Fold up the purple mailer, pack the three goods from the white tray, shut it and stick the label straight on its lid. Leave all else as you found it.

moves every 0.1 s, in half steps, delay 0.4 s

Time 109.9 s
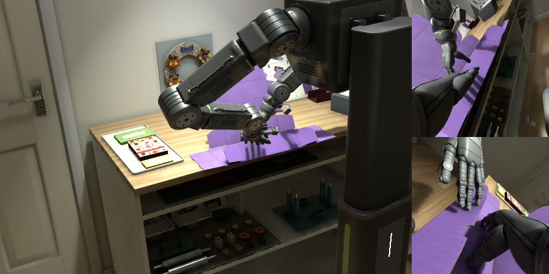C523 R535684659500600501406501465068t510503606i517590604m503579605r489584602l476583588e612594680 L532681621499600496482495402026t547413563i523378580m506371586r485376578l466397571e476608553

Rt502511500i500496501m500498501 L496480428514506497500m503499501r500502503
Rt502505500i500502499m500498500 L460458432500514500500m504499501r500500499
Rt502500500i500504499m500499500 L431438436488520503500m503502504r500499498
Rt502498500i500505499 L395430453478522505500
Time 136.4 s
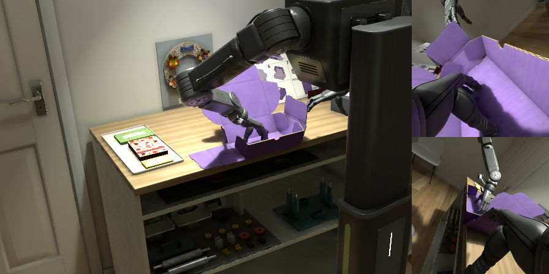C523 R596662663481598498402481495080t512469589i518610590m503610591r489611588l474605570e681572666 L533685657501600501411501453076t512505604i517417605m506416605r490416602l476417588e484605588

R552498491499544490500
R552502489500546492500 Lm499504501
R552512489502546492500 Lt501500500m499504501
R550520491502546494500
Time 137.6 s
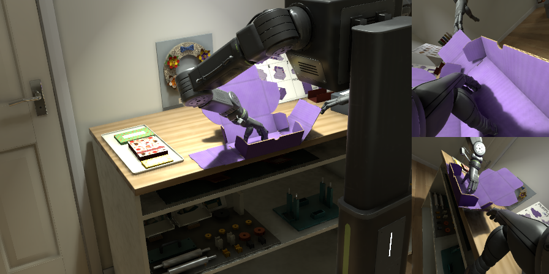C523 R613670661487599507414485548080t512469589i518611589m503610591r489611588l474605570e689575657 L533684656502600501411502454076t512505604i517417605m504417605r490416602l476417588e484606588

hold
hold
L496490500498496502500t502505499i500496501m498498502r500495500l500496498
L496466502498492502500t503512495i500489497m497490499r500489498l500491495
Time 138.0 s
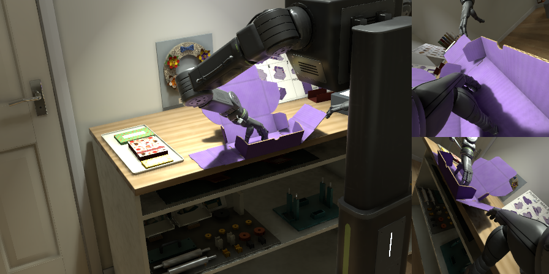C523 R615673660487599508419485556080t512469589i518610589m503610591r489611588l474605570e688577657 L533684656501600501411502454075t512505605i517417605m504417605r490416602l476417588e484606588

L496430502496484500500t502518491i500485494m498484495r500485494l500487492
L498402498494476498500t500516491i500483490m501484491r500485491l499486489e456438494
L493390490488466493500t496515490i500486490m502482487r500487491l498487488
L491396484483458489500t496510491i500488490
L485426485481452485500m501491493r500492494l499495494
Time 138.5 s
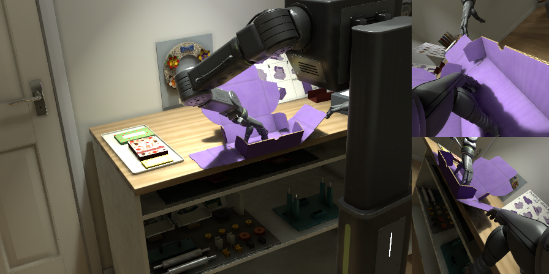C523 R615673660488599508419485556080t512469589i518610589m503610591r489611588l474605570e688577657 L532682657501600500412501452081t514513602i518410603m502411606r490409601l476411585e482603588

L483460487483450483500t499502497
L479486489485450479500t502501499m500499499r500496497
L477496489487450477500
L475498489487448475500
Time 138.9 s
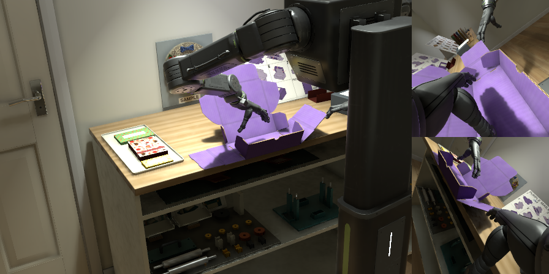C523 R615673660487599508419485556080t512469589i518610589m503610591r489611588l474605570e688577657 L532664656505600494424500435081t511530591i518393592m503391593r490394592l474397572e474593585

L471498489488444471500
L469500490492440468500
L467500490494436464500e491510444
L465500490496434460500
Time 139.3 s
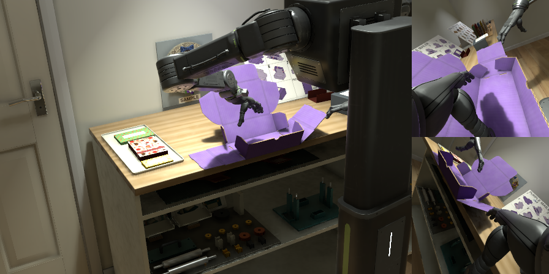C523 R615673660487599508419485556080t512469589i518610589m503610591r489611588l474605570e688577657 L528661654520597489447501415081t512531589i518390589m503389591r490389588l474395570e472593578

L461502490496430458500
L460502492498426456500
L460502492499424452500
L460504492501420450500
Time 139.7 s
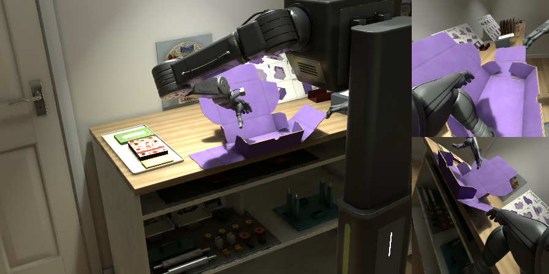C523 R615673660487599508419485556080t512469589i518610589m503610591r489611588l474605570e688577657 L524660653542591495481504402081t513531589i518390589m503389591r490389588l474395570e470595569

L459504490501422452500
L468504492502444466500
L480502495501470482500
L492502498
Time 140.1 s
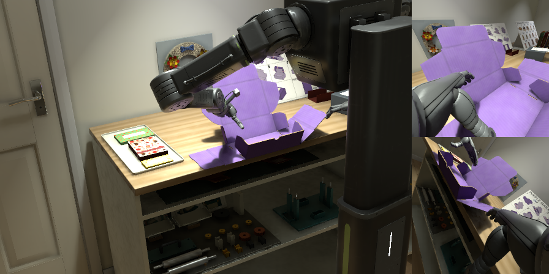C523 R615673660487599508419485556080t512469589i518610589m503610591r489611588l474605570e688577657 L518660653562577517525501403081t513531589i518390589m503389591r490389588l474395570e473603555

hold
hold
hold
hold
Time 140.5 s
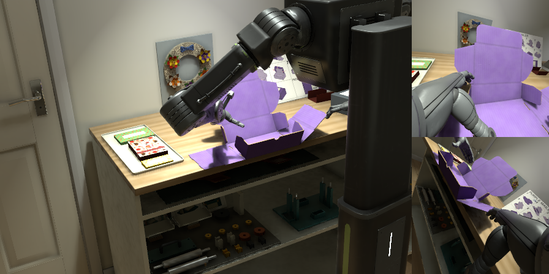C523 R615673660488599508419485556080t512469589i518610589m503610591r489611588l474605570e688577657 L513660652567564537552494415081t513531589i518390589m503389591r490389588l474395570e479610547

hold
L502498496
hold
hold
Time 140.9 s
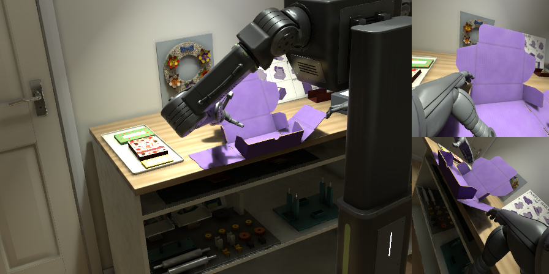C523 R615673660488599508419485556080t512469589i518610589m503610591r489611588l474605570e688577657 L513661653567564537552494415081t513531589i518390589m503389591r490389588l474395570e479610546

hold
L506516492502498502500
L513530485
L524530491504498502500
L530518500504498502500
L530510506
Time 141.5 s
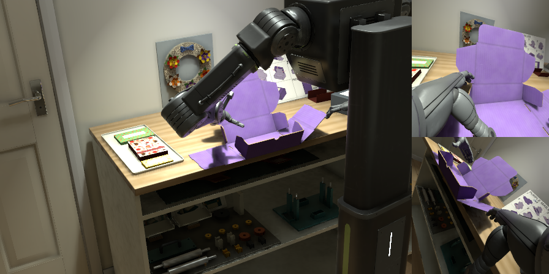C523 R615673660488599508419485556080t512469589i518610589m503610591r489611588l474605570e688577657 L513661652567564537553495415081t513531589i518390589m503389591r490389588l474395570e479611546

L524508503500500500500
L518510495496500498500
L511510487
L511508479496500498500r500501500
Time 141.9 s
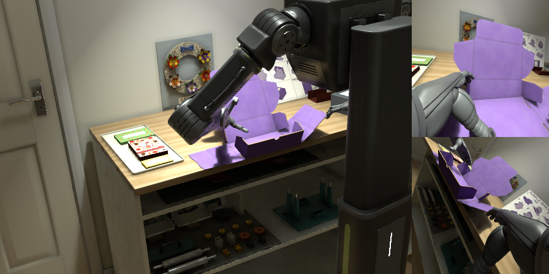C523 R615673660488599508419485556080t512469589i518610589m503610591r489611588l474605570e688577657 L518665652566564539554497416081t513531589i518390589m503389591r489389588l474395570e484616545

L511508475
L513508473496500496500
L513510473496500496500m497501500
L511510475496500496500
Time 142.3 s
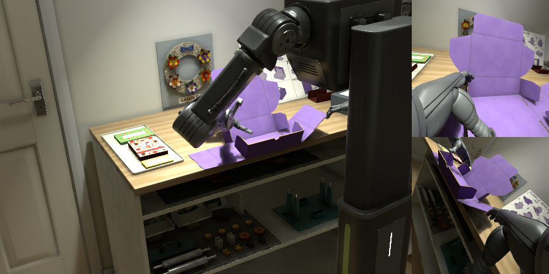C523 R615673660488599508419485556080t512469589i518610589m503610591r489611588l474605570e688577657 L520667651566564538554495416081t513531589i518390589m505389590r489388587l474395570e486618544

L507510480496500496500
Lm496500501r500502501
hold
L502504496m495500501
